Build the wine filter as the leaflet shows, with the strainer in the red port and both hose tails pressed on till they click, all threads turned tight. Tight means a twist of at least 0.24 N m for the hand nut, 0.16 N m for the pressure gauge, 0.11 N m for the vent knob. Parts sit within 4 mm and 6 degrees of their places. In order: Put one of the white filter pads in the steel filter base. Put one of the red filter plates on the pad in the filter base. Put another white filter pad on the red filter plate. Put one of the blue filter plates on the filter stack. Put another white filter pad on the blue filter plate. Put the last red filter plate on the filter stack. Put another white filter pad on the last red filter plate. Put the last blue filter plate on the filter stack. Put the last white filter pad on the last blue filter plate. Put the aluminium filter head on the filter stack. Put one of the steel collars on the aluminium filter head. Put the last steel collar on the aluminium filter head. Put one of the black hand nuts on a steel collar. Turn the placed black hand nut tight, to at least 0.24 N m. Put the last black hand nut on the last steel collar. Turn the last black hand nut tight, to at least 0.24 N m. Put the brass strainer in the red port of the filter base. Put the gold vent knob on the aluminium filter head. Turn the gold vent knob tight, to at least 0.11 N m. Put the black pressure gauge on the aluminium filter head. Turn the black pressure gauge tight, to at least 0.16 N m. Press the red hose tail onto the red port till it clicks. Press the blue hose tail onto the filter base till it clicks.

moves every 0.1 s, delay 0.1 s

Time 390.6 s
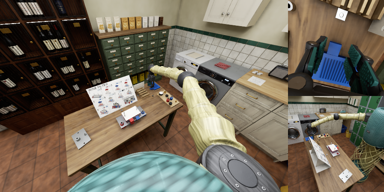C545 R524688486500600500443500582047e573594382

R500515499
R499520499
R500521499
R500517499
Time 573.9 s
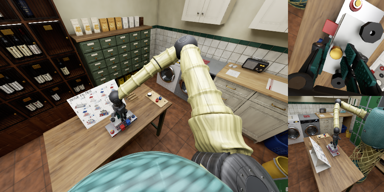C545 R458668358500600500415500553032e555544381

R500500500500448500500
R500500500500448500500
R500500500500447500500e503504501
R500500500500450500484
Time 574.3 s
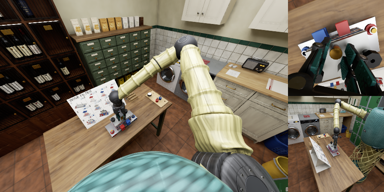C545 R458668358500600500402500478032e556544381

R500500500500467500500
hold
hold
R500500500500502500500
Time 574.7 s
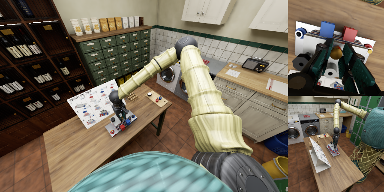C545 R459668358500600500424500435022e556545381

R500500500500519500500
R500500500500540500490
R500500500500550500500
R500500499500551500500e500500500
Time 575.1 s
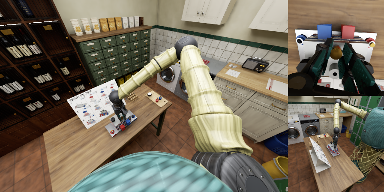C545 R459668358500600500409500459022e556545381

R500500499500552500500
R500500499500552500500
R500500499500552500500
R500500499500551500500e500500500
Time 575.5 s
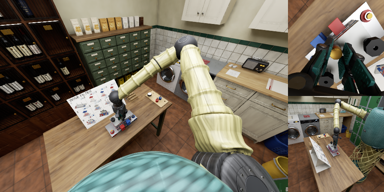C545 R458668358500600500406500534022e555544381

R500500499500551500500
R500500499500552500500
R500500499500552500500
R500500499500552500500e500500500
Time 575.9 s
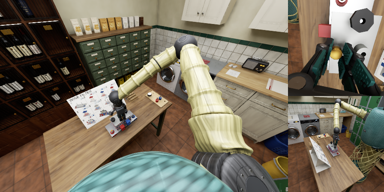C545 R458668358500600500456500590022e555543380

R500500499500552500500
R500500499500551500500
R500500499500551500500
R500500499500552500500e501500500
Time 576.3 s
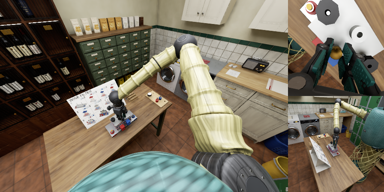C545 R458669358501600500531499595022e554543380

R499500499500552500500
R500500499500552500500
R499500499500552500500
R499500500500551500500
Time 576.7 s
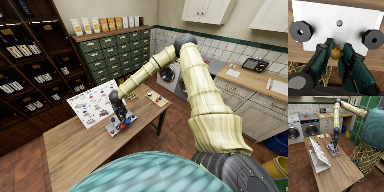C545 R458668358501600500589499546022e554542380

R499500500500551501500e501500500
R500500500500552501500
R500500500500552500500
R499500500500552500500
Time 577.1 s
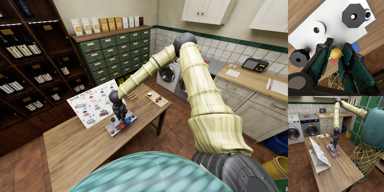C545 R458668358500600500596500472022e553541380

R499500500500538500500
R499500500500518501500
hold
R500500500500501500500
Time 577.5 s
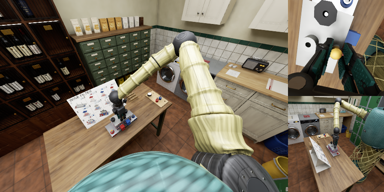C545 R458668358500600500570500428022e553540380

R499500500500501500505
hold
R499500500500500500510
R499499500500500500504
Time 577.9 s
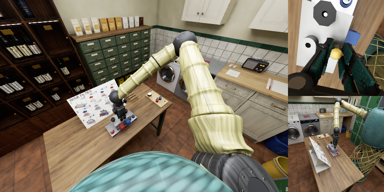C545 R458668358500600500569500428022e553540380

R500497499
R500491499500500500503
R500485500
R502480503500496500500
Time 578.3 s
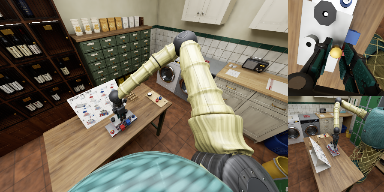C545 R458667358500600500569500428028e553539379

R505479506500490500507e516492497
R509482514500481500500e522497498
R514488522500472500506
R518494527500464500500
